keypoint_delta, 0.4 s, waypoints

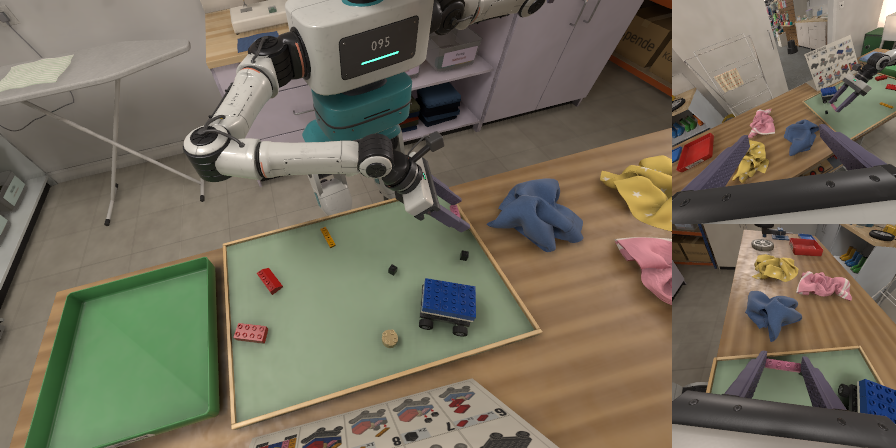R 216 563 426, 71 71 1, 1 1 -100, 63. L 483 266 745, 0 55 -84, -99 13 8, 128. Base. Camera 674, -8 80 59, 100 9 0

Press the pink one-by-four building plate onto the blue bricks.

R483481390509500462485499483 L500500500 B500500500
